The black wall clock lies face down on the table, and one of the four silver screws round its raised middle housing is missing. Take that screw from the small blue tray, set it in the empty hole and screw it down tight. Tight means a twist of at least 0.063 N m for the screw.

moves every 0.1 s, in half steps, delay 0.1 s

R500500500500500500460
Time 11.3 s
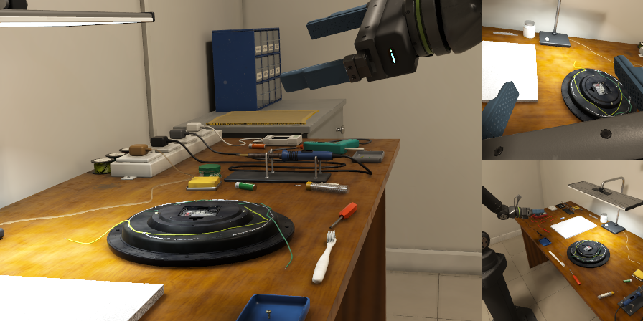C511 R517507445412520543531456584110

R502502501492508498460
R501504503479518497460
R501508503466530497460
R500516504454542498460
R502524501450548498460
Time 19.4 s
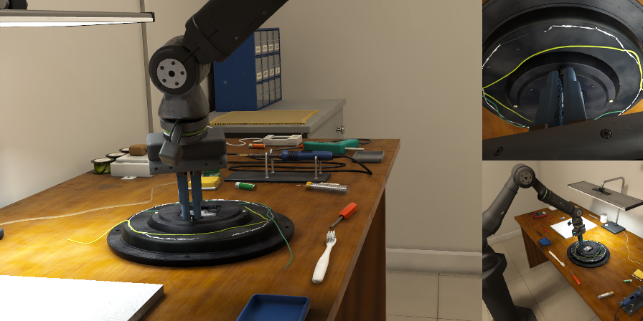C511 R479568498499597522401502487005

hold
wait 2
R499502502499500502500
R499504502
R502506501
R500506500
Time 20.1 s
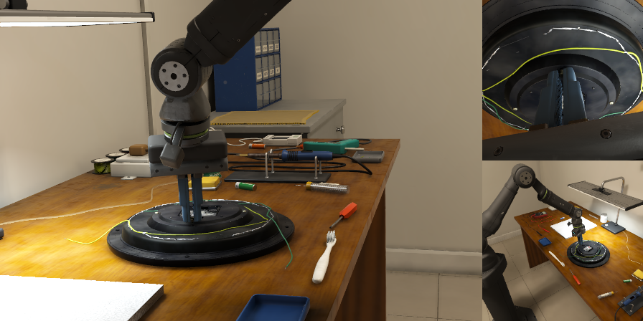C511 R479568498498597522401501487005

R500506500500502500500
R500502500500512500500
R502502501500524500500
R502502501500528500500
R502502501500526500500
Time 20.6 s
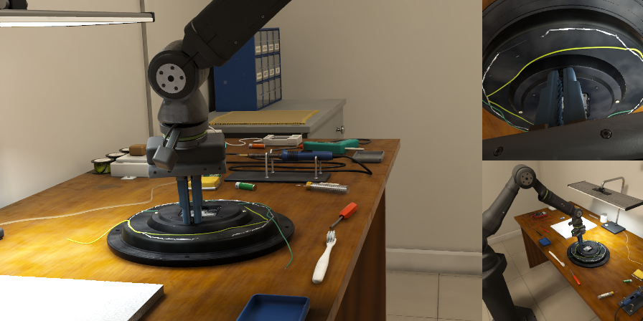C511 R479569498501598522400501498005

R500502500500518500500
hold
hold
R500502500501500503511
R500500500
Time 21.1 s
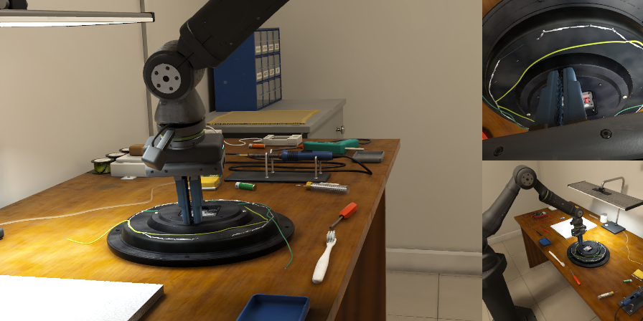C511 R479569498503598522400502508005

R500500500500500500500
R500498500500500500525
R500490500500500500500
R500480500
R500468500
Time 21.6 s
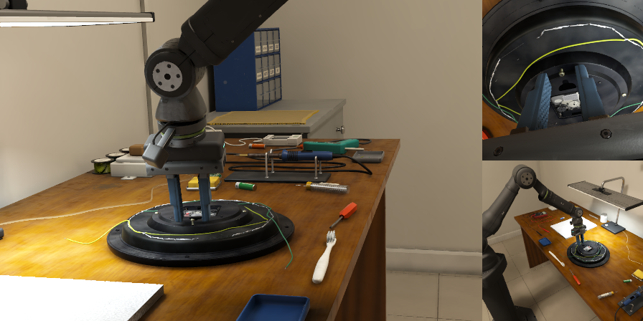C511 R479568498503598522400501508030

R500464500
R500474500
R500490500
hold
hold
R515490510493506497530
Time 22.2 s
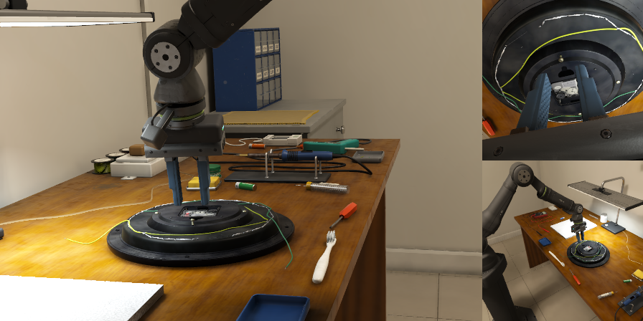C511 R479562498503598522400501508030

R536482522485512495500
R559480540482514496500
R573486551481514498500
R581492557483512498500
R584496561485512499500
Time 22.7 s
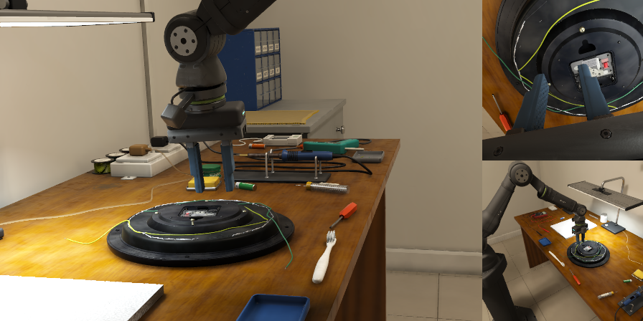C511 R490559505507599510402505517046

R584500561487510500500
R582502560488508501500
R582502560488508501500
R580504559490508502500
R583506563488510503500
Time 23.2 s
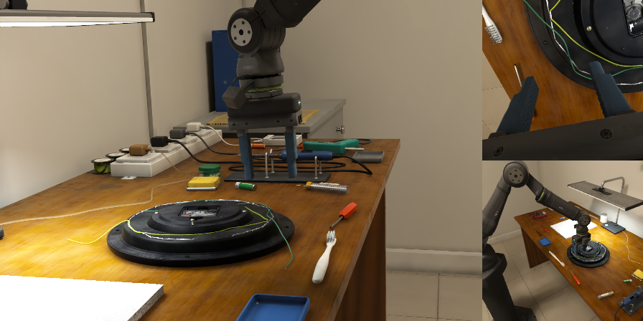C511 R512558520506600498403506525060

R579508561489510504500
R578510560489510504500
R578512558488510505500
R578514558488510507500
R573518556487512509500
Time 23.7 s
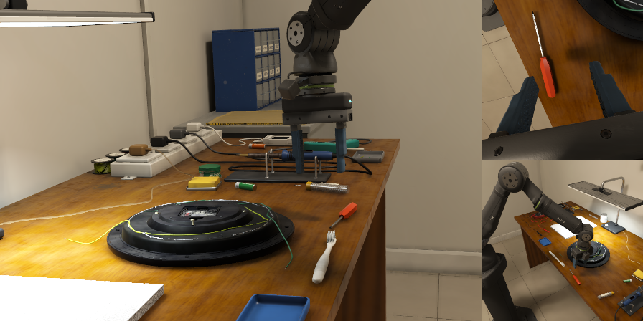C511 R533561536501599487406505533060

R558524546488514512500
R537524529488512512500
R520516514491508509500
hold
hold
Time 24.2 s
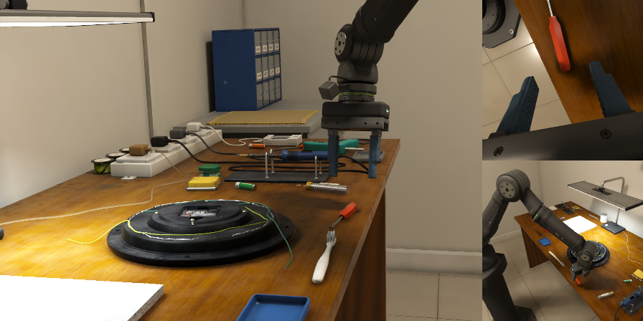C511 R546566545490597476409500542060

hold
hold
hold
R498500499
hold
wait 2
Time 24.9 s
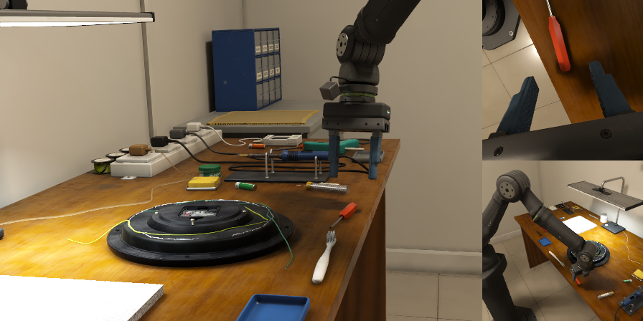C511 R546566545489597476409500542060

R500526500500498500497
R500552500500498500496
R500560500500498500500
R499548502
R499536502
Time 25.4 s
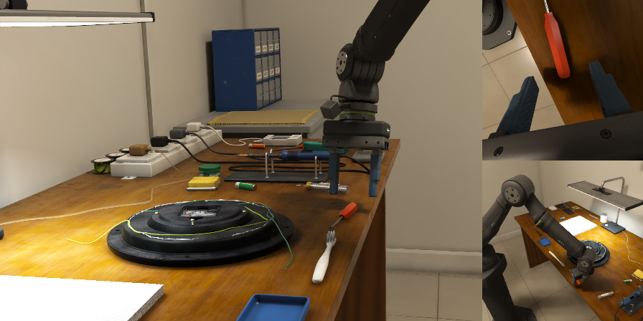C511 R546575545490597476409500541055

R500526500502500501497
R500516500
R500504500500500500497
hold
R500498500500500500497
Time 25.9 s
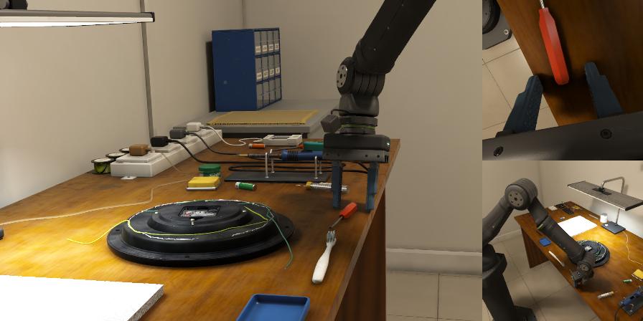C511 R546580545489597476409500540050

hold
R500500500500500500497
hold
R500500500500500500497
hold
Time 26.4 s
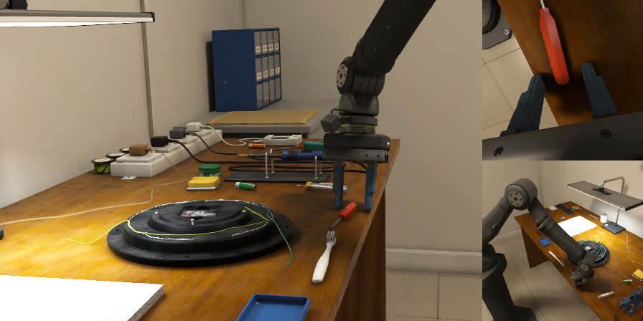C511 R546580545489597476409500540041

R500500500500500500497
hold
R500500500500500500497
hold
R500500500500500500497
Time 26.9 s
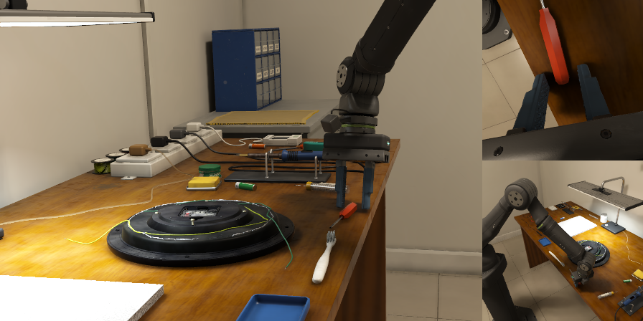C511 R546580545489597476409500540035

hold
R500500500500500500497
hold
R500500500500500500497
hold
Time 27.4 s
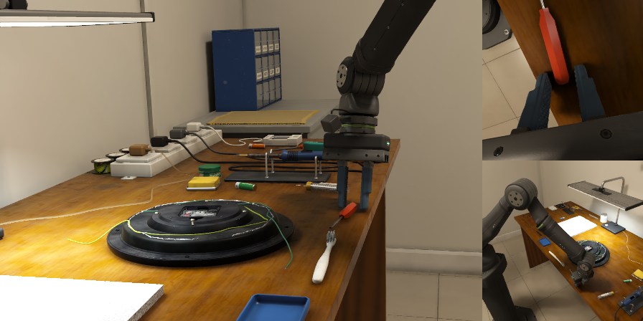C511 R546580545489597476409500540026

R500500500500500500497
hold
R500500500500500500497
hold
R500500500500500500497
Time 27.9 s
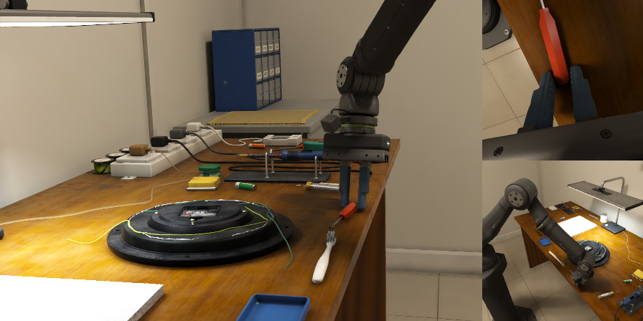C511 R546580545489597476409500540020

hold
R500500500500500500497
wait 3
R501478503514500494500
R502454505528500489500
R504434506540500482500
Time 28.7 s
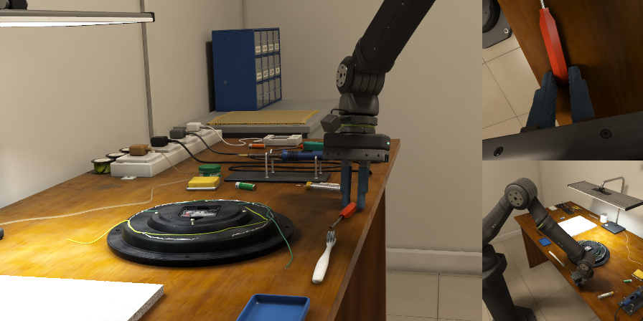C511 R546578546491597480409500541016

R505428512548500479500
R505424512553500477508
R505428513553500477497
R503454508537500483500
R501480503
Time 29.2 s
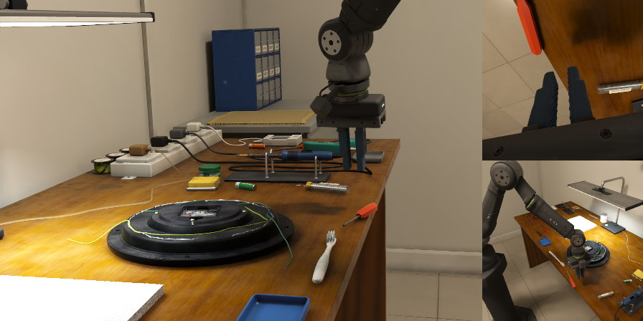C511 R547560548509597521409500541014

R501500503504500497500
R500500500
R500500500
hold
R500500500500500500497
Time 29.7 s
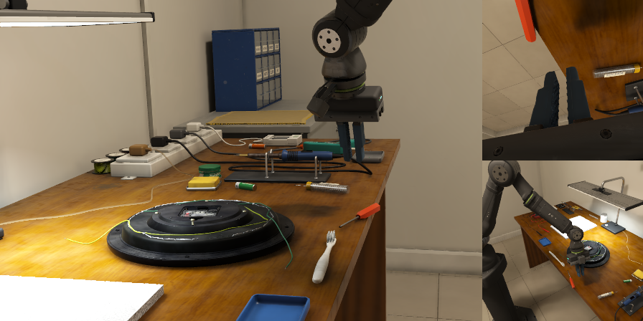C511 R547558549513595528409501540011

R500500500
R501502498497502501540
R509508495488506501540
R517514493478512505540
R522520486465518512540
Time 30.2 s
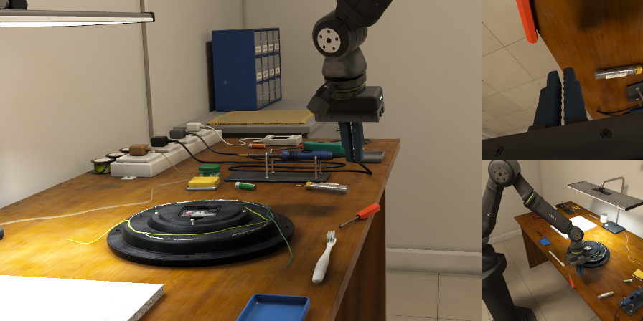C511 R548558548513596525409501542006

R527524482455520518540
R525526481455518525521
R522524482457516528500
R518518486466514528500
R512512493477510524500
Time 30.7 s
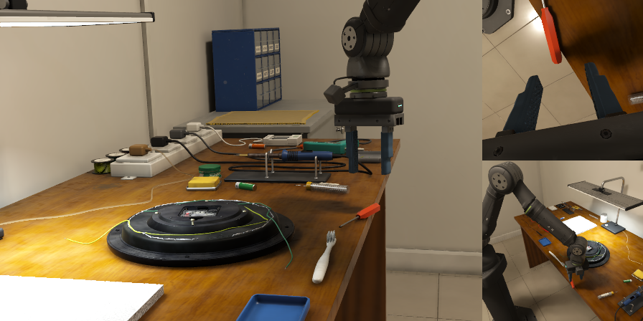C511 R554564544497599489416503555050

R506506496489506514500
hold
hold
hold
R499528497498500499496
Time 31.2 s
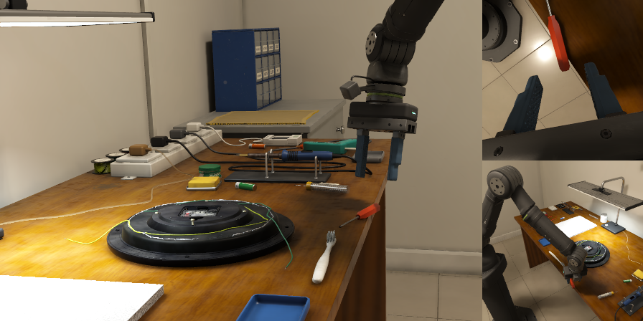C511 R556566543485597479419500559050

R499556497498498499500
R499560497
R500542500
R500534500501500498496
R500528500
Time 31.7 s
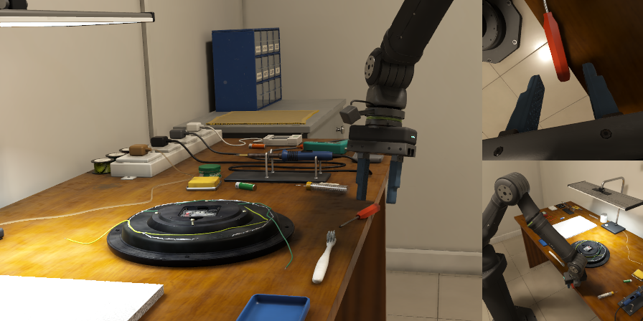C511 R555577542485596478419501558041

R500518500500500500496
hold
R500500500502500501496
R500500500
R500500500500500500496
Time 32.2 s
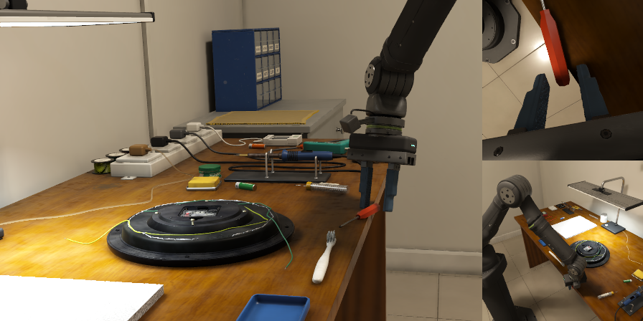C511 R555580542485597479418500558033

hold
R500500500500500500496
hold
R500500500500500500496
hold
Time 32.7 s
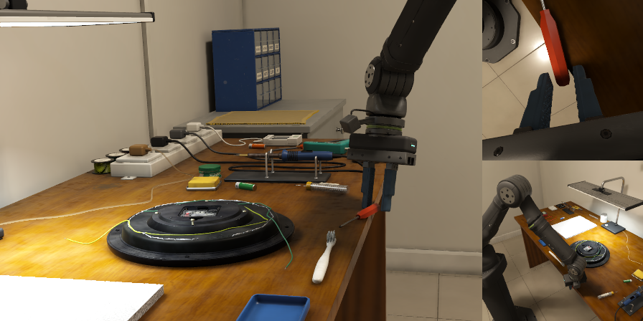C511 R555580542485597479418500558021

R500500500500500500496
hold
R500500500500500500496
hold
hold
R500500500500500500496
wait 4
R502500501
hold
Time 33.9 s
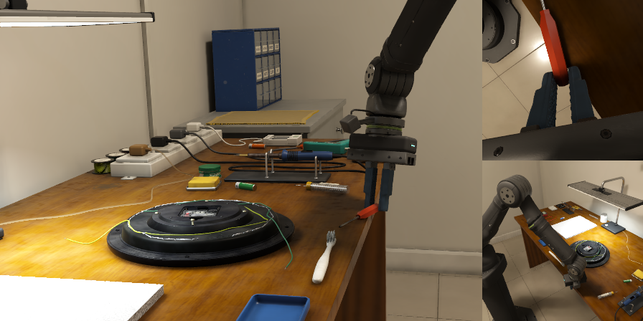C511 R555580542485597479418500558016

hold
hold
R491498505500494500500
R481494511500486500500
R473492514500480500500
R473488514501478498500
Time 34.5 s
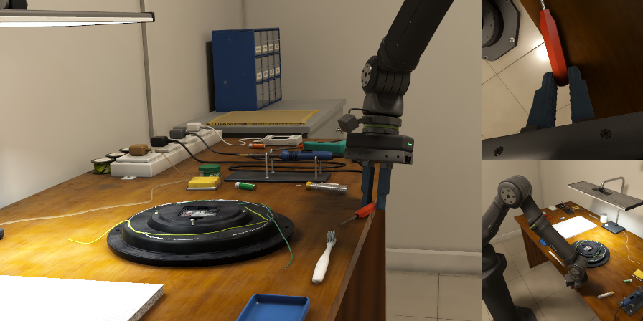C511 R554579544486597478416500554016

R477474511512484495500
R484458510523494489500
R488442512535496484500
R488436516541496480500
R488430516548494479500
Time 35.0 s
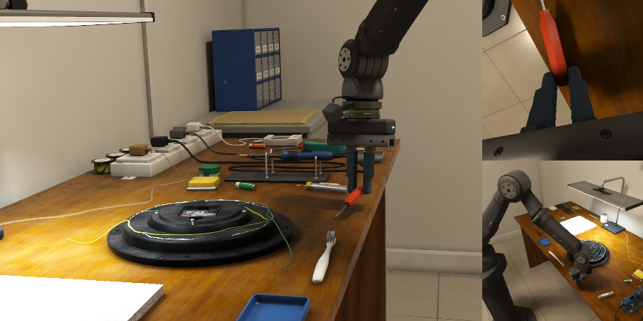C511 R549571547496599491410501544016

R490436515548494479500
R492442512548496479500
R495446511548498479500
R495452506547500481500
R495454502548500479500
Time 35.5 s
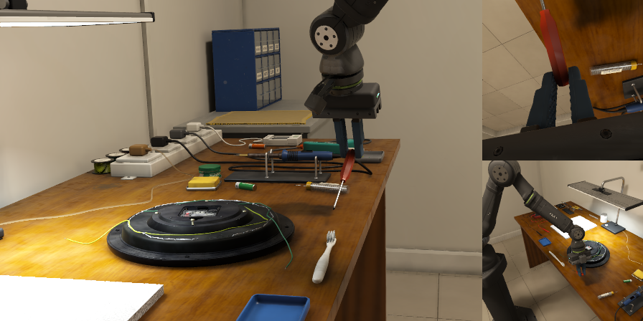C511 R547555550515593532409501541016

R495462497548500479500
R495466496548500479500
R495472491548500479500
R493478488548500479500
R490484484550500480500
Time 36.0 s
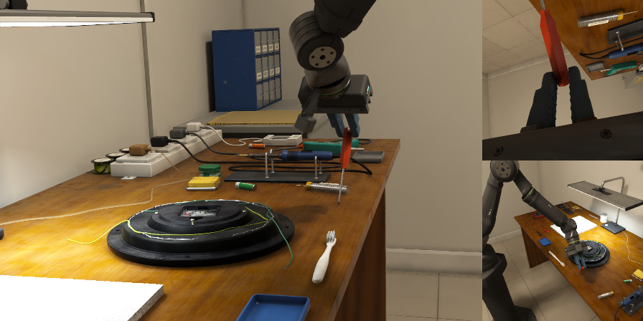C511 R545546550531568567409501541016

R490492480550500480500
R486498473550500480500
R485504471547500481500
R486508469539498483500
R489508472528500487500
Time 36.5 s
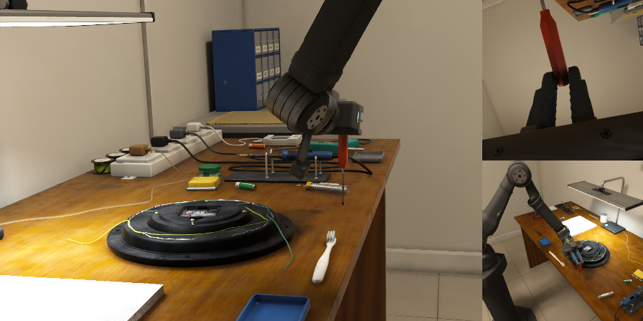C511 R542544544539527588409500541016

R493506483517500493500
hold
hold
R502500501
hold
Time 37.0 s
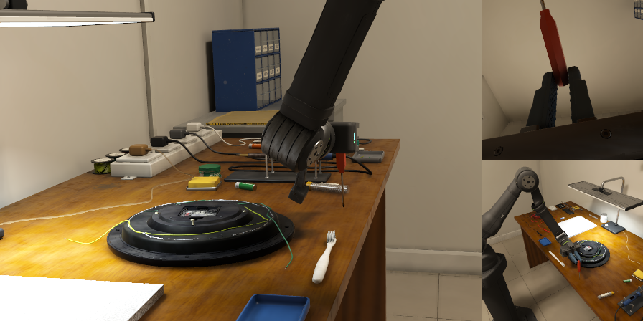C511 R540545540540512591409500540016

hold
hold
R502500501
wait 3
R500504500500500500508
R502510501
R501510503
R501508503
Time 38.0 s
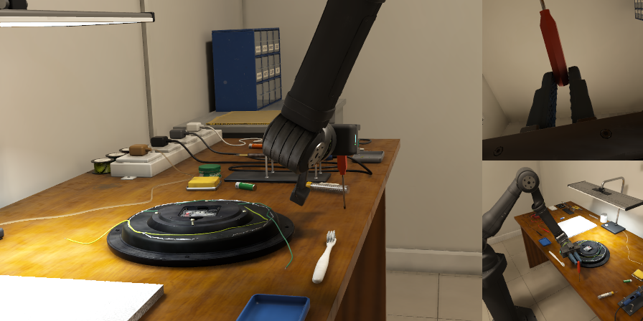C511 R541546540540512591409500541016

R499508502
R500510500497500501500
R500508500489500504500
R500506500478500509500
R502508501466500515500
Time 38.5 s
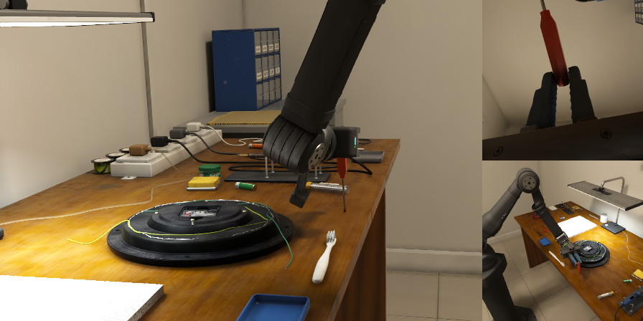C511 R541547541540516590409500541016

R500508500460500518500
R500508500455500518500
R501508498455500518500
R501508498455500518500
R500508500455500518508
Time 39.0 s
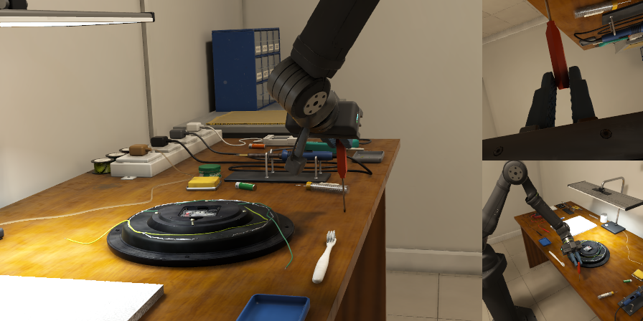C511 R541549540535553578409500541017

R500508500458500517500
R500506500457500519500
R501506498455500518500
R500506500455500518500
R501506498458500517500
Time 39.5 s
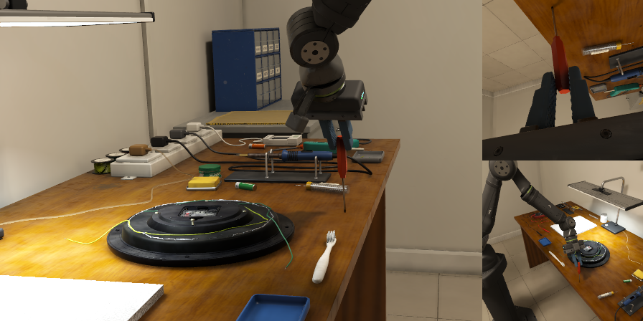C511 R541550540523583551409500541017

R501506498458500517500
R501506498457500519500
R499506497457500519500
R498504499464500516500
R498504499472498511500
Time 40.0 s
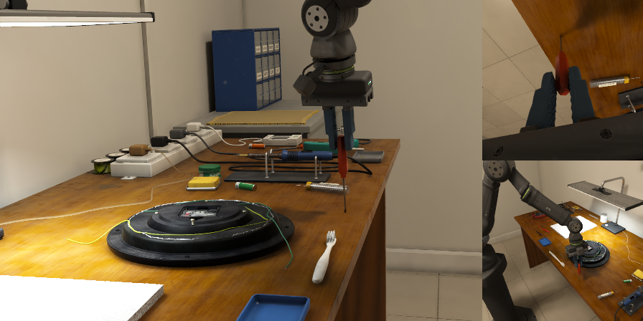C511 R541551540508598518409500541016

R499508497483500507500
R501512498
R501514498498500499500
hold
R500508500
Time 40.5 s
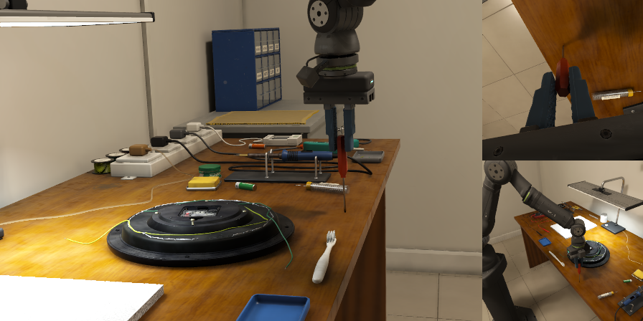C511 R541552540504600508409500541016

hold
R500504500500496500490
R501490498500480500500
R503476495499460497500
R501464489500440496500
R497464483498428495500
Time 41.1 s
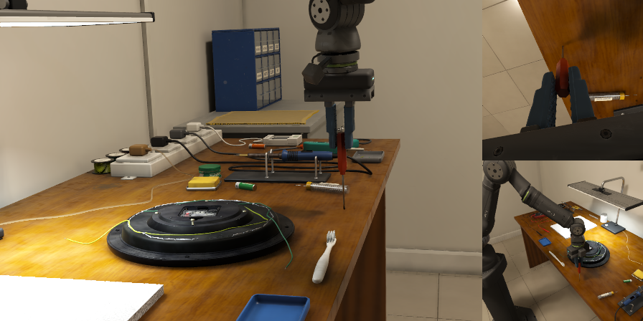C511 R541550540503600508404500527015

R493464477498420495500
R489470472498420495500
R484470468500418496500
R479474465499418497500
R475474461499418497500
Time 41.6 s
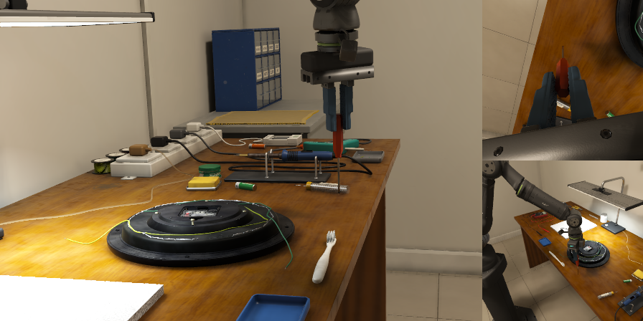C511 R538541534501600509408504460015

R470478457498418495500
R466480457500418496500
R461484457500418496500
R457486457502420496500
R453488455502418496500
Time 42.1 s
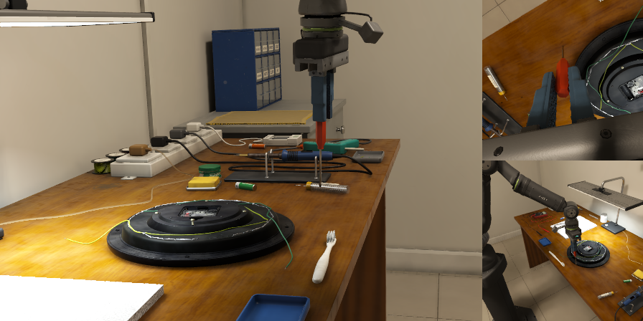C511 R530536523498600508459507409015

R448490455502418496500
R446492456502418496500
R443494457502418496500
R440496460501420498500
R436498462501418498500
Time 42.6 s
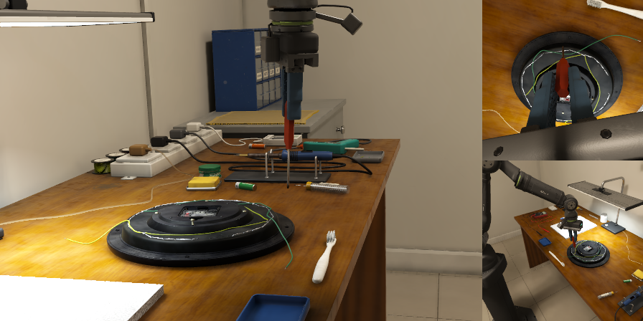C511 R517533512496600508531509405015

R437500465504420497500
R437500465504420497500
R438502468504418497500
R438504472503418499500
R441508476504418500500
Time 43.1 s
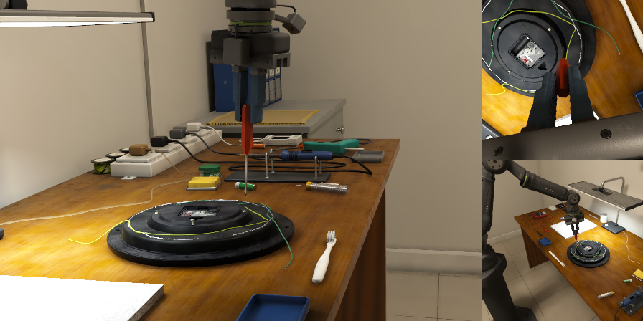C511 R500533503494600506587508451015

R445508480505418498500
R451510483505422498500
R453512486504432500500
R459514489503448499500
R471514495502470501500
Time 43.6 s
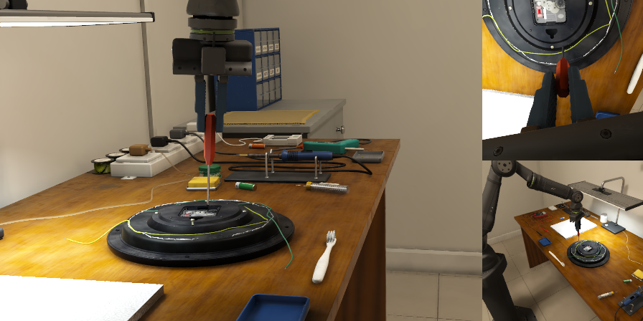C511 R486535498491600505598508518015

R481514498
R492508498
hold
R500498500
hold
